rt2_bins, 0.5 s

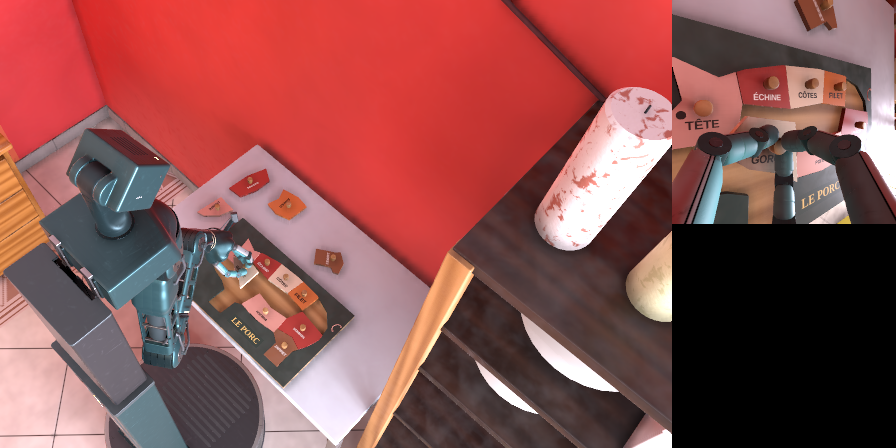R 337 22 77, 37 -53 -76, -49 -81 33, 8, tips 0 -15 152, 5 3 147, -14 8 152. Base. Camera -202 -645 1736, 42 30 -86, 68 -73 8

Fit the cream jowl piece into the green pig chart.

0 109 159 112 127 128 154 255 127 128 128 128 128 128 128 128 128 128 128 128
